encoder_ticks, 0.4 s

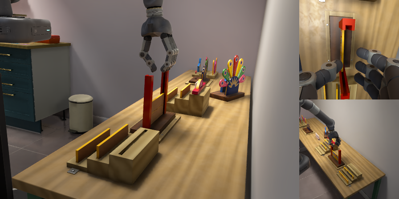R joints -32 36 -37 112 23 38 -12, 604 0 241, 16 -6 -99, 91 -38 17, 25, tips 0 -25 176, 30 23 179, 0 23 178, -30 23 178. Torso joints 862. Base. Camera 527 -975 386, 5 96 -28, 100 -3 6
1678,2461,1623,3324,2312,2477,1916,25,0,-25,176,30,23,179,0,23,178,-30,23,178,862,0,0,2048

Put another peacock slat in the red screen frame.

1600,2510,1602,3198,2253,2583,2019,26,0,-26,176,30,23,179,0,23,178,-30,22,178,862,0,0,2048
